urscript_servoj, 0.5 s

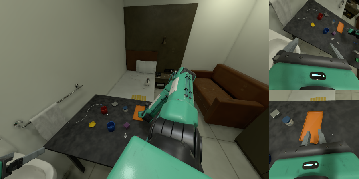R joints -13 97 -49 117 -5 -61 -37, 344 -665 106, 47 -63 -62, -81 -59 -1, 28. L joints 54 29 -48 124 -120 77 24, 531 -8 392, 36 -66 -66, -81 -58 13, 110. Torso joints 723. Base. Camera 99 -80 775, 42 -73 -53, -87 -50 0
servoj([-0.2275, 1.6957, -0.8590, 2.0377, -0.0870, -1.0673, -0.6448]) # right
rq_move(191) # right
servoj([0.9475, 0.4984, -0.8301, 2.1575, -2.0899, 1.3481, 0.4213]) # left
rq_move(0) # left
set_torso([0.723])
set_base([0.000, 0.000, 0.0000])

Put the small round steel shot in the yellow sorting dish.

servoj([-0.2527, 1.6081, -0.9216, 1.8396, -0.0394, -1.0374, -0.5159]) # right
